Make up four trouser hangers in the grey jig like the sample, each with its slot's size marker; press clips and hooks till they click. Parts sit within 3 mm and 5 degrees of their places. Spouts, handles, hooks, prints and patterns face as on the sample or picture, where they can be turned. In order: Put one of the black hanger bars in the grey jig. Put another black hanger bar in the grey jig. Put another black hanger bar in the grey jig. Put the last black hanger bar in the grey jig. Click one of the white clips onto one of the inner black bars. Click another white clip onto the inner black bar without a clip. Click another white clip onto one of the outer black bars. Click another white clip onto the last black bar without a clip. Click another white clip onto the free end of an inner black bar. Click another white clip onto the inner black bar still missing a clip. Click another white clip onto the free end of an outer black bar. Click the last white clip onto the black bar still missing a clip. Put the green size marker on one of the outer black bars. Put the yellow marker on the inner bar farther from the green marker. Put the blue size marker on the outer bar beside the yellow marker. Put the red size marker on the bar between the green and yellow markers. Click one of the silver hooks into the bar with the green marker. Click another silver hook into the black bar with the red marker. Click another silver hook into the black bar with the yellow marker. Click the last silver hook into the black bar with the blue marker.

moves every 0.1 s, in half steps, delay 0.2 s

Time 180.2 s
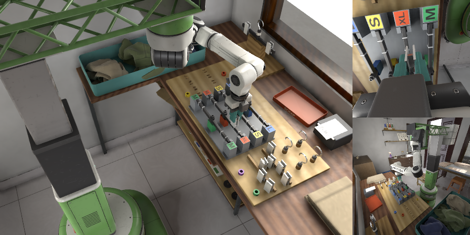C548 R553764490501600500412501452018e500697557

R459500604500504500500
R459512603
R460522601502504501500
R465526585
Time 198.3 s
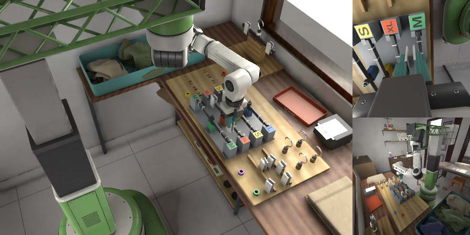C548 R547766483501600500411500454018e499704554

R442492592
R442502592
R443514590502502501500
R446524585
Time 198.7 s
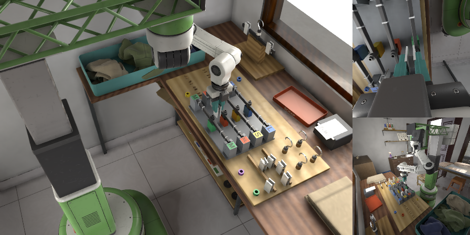C548 R535764502501600500411501455018e472688558

R454524573
R466520557500500500500
R481512531
R492504512
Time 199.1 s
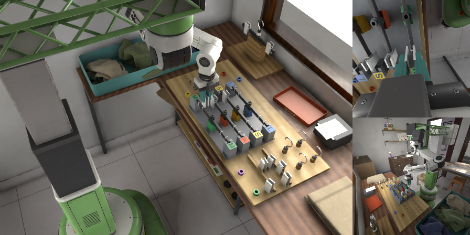C548 R524768518500600500410500456018e455679555

hold
hold
hold
R502506496
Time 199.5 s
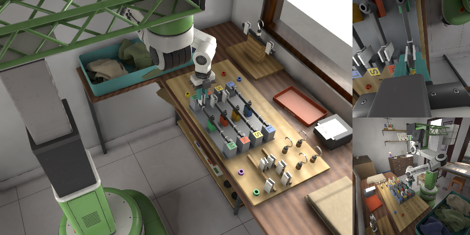C548 R523769521500600500410500456018e454678554

R502514496
R502520496
R501522498
R500532500
R500540500
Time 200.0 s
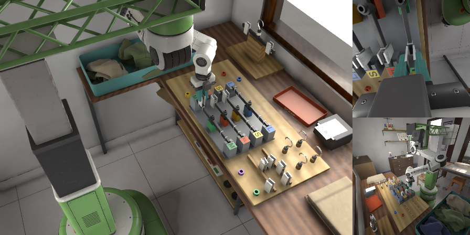C548 R523772521500600500410500456018e455681554

R500536500
R498530499
R500524500
R500518500
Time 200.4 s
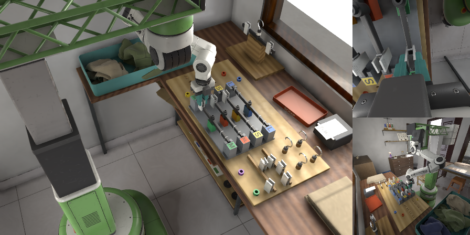C548 R523780521500600500410500456018e455686553

R500518500
R500524500
R500526500
hold
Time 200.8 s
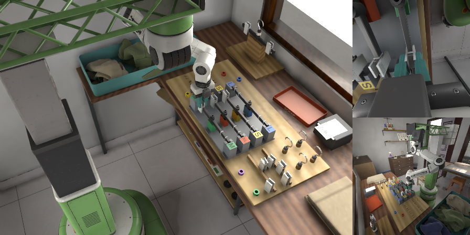C548 R523782521500600500410500456018e456687553

hold
R500512500
R500502500498500499510
R500500500
R500500500500500500500
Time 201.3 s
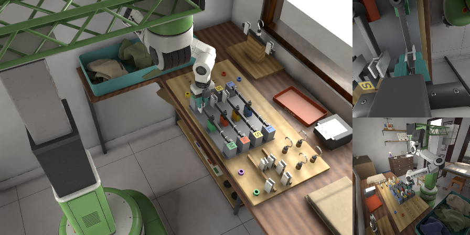C548 R523782521500600500410500456018e456687553

hold
hold
hold
R500494500
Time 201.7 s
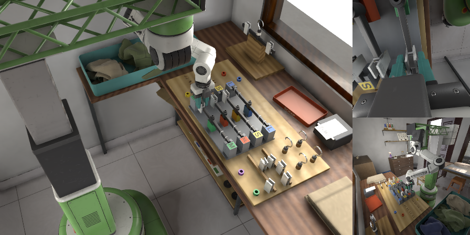C548 R523782521500600500410500456028e456687553

R500466500
R504438495
R522432477
R543444456
R563474435
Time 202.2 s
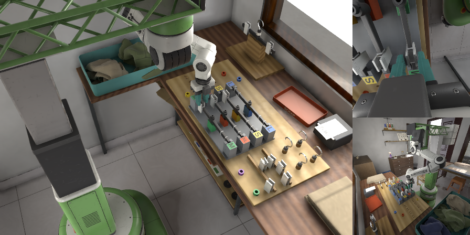C548 R523774520500600500410500456028e457682555

R574500425500500500506
R579514418
R579514418
R578514417
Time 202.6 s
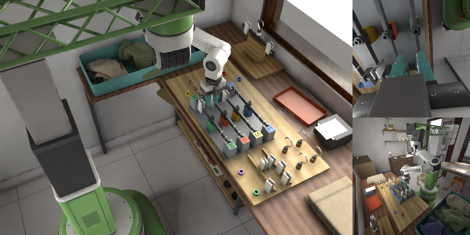C548 R537769506500600500410500456028e479692558

R579514418
R579514418
R579514418
R579514418
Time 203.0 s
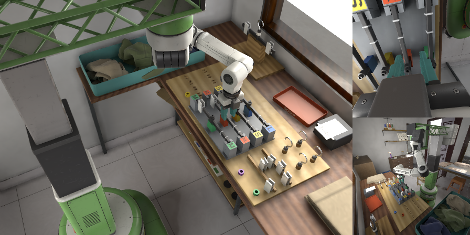C548 R553772489500600500410500456034e505706553

R579514418
R578514417
R578512417
R579512418
